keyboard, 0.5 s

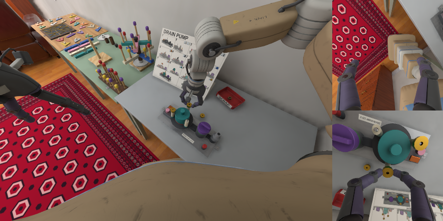R 106 450 321, 0 100 0, -88 0 47, 18, tips 0 -18 145, 0 17 146. L -308 259 153, 0 100 0, 99 0 15, 126, tips 0 75 146, 0 -74 147. Base. Camera 567, -2 84 54, 100 2 0

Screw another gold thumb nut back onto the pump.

R> e37 x15
